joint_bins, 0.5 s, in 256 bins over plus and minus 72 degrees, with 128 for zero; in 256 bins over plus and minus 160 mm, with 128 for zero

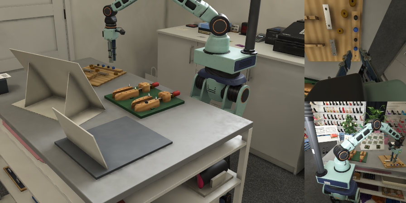R joints 48 52 -14 70 13 60 -6, 379 -508 90, 0 1 -100, -84 -55 -1, 31. Torso joints 429. Base. Camera 1461 1073 638, -61 -68 -40, -75 66 1

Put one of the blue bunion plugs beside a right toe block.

128 132 129 132 129 120 128 57 128 128 128 128
